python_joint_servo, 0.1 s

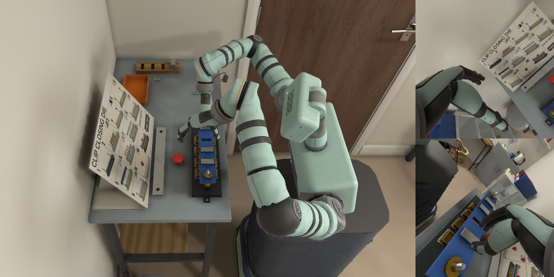R joints 64 90 -28 121 150 -86 -15, 428 -222 145, 0 0 -100, 3 100 0, 32, tips 13 17 105, 20 62 106, 6 62 105. L joints 152 57 -79 97 142 -118 113, 465 52 391, 0 0 -100, -100 0 0, 81, tips 13 10 103, 18 -89 104, 3 -90 105. Torso joints 126. Base. Camera 504 681 1195, -6 -61 -79, -100 3 5
right.servo_j([1.119, 1.571, -0.490, 2.109, 2.614, -1.495, -0.256])
right.gripper.move(0.032)
right.move_thumb(0.013, 0.017, 0.105)
right.move_index(0.020, 0.062, 0.106)
right.move_middle(0.006, 0.062, 0.105)
left.servo_j([2.650, 1.000, -1.379, 1.688, 2.487, -2.066, 1.972])
left.gripper.move(0.081)
left.move_thumb(0.013, 0.010, 0.103)
left.move_index(0.018, -0.089, 0.104)
left.move_middle(0.003, -0.090, 0.105)
torso.move(0.126)
base.move(0.000, 0.000, 0.000)

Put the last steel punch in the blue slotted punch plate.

right.servo_j([1.128, 1.620, -0.476, 2.066, 2.640, -1.498, -0.227])
